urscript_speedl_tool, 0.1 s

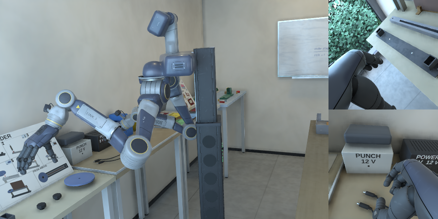R -351 504 1661, -47 83 -30, -67 -12 73, 13, tips 18 27 106, 18 66 107, 6 43 74, -10 40 67, -22 39 60. L -454 368 1016, -6 100 2, 70 3 71, 96, tips 15 12 123, 21 -106 124, 4 -106 125, -13 -107 122, -28 -104 102. Base. Camera 610, -1 20 98, 100 7 0

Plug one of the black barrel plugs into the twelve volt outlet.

speedl(in_tool([-0.022, -0.004, 0.054, 0.00, 0.00, 0.00]), a=5) # right
rq_move(222) # right
set_thumb([0.000, 0.000, 0.000]) # right
set_index([0.000, 0.000, 0.000]) # right
set_middle([0.000, 0.000, 0.000]) # right
set_ring([0.000, 0.000, 0.000]) # right
set_little([0.000, 0.000, 0.000]) # right
speedl(in_tool([0.000, 0.000, 0.000, 0.00, 0.00, 0.00]), a=5) # left
rq_move(0) # left
set_thumb([0.000, 0.000, 0.000]) # left
set_index([0.000, 0.000, 0.000]) # left
set_middle([0.000, 0.000, 0.000]) # left
set_ring([0.000, 0.000, 0.000]) # left
set_little([0.000, 0.000, 0.000]) # left
set_base([0.000, 0.000, 0.00])
